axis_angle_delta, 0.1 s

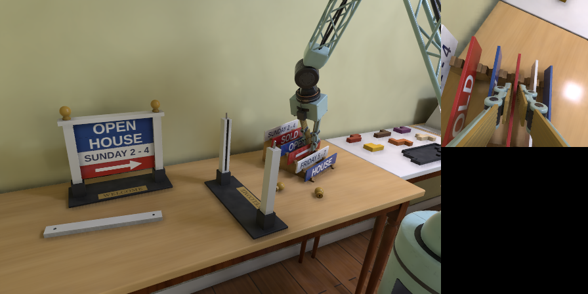R -59 -635 93, -37 -13 -92, -33 94 0, 15. Base. Camera 809 239 566, -41 -82 -40, -90 43 4

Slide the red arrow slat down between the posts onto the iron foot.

position: 0.0 0.0 0.1; rotation: -0.21 -0.98 -0.07 0.1; gripper: 0.0
base: 0.0 0.0 0.0
